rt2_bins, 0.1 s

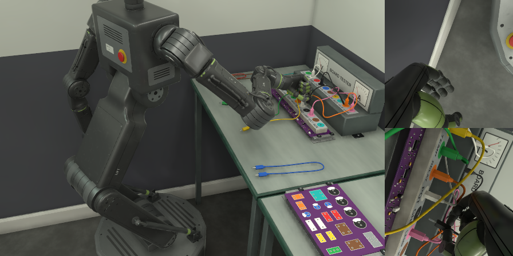R 566 -358 898, 23 -90 -36, 97 25 -1, 1, tips 18 35 106, 19 57 108, 6 45 62, -10 43 56, -22 42 51. L -161 304 439, -69 -32 -65, -40 -58 71, 36, tips 15 -21 124, 21 -72 126, 4 -73 125, -12 -73 122, -27 -75 109. Base. Camera -648 -1121 1668, 52 65 -55, 77 -63 -1

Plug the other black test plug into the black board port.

0 128 128 128 127 128 128 254 128 130 127 128 126 127 128 128 128 128 128 128 128 128 128 128 128 128 128 128 128 158 128 128 128 128 128 128 128 128 128 128 128 128 128 128 128 128 128 128
